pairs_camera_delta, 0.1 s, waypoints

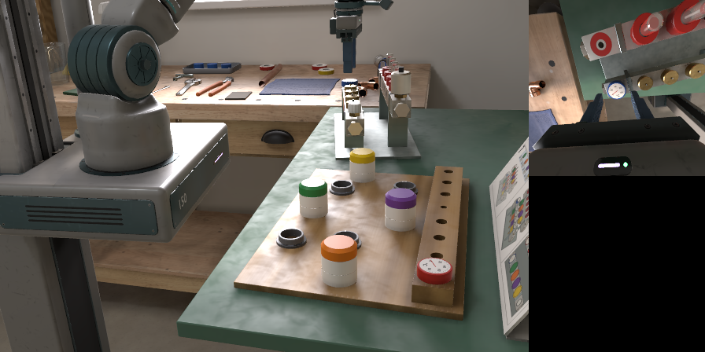R 208 -270 1377, 6 93 37, -28 37 -89, 51. Base. Camera 397, -6 -93 -36

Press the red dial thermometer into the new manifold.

position x=+0 y=-1 z=+0 rotation rx=-0.2 ry=+0.0 rz=+0.1 | base forward=+0 left=+0 turn_left=+0.0
